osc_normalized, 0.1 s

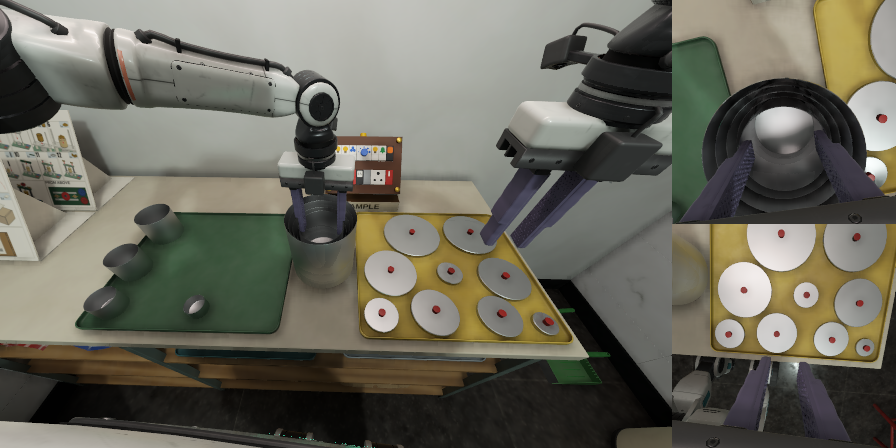R 380 -210 268, 0 0 -100, 0 -100 0, 32. L 490 75 142, 0 0 -100, 0 -100 0, 72. Base. Head 6 46. Camera 150 8 506, 69 7 -72, 10 -100 0

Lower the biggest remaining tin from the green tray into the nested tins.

[0.000, 0.000, 0.000, 0.000, 0.000, 0.000, 0.50, 0.003, 0.001, -0.062, 0.000, 0.000, 0.000, -0.15, 0.000, 0.000, 0.000, 0.000, 0.000]
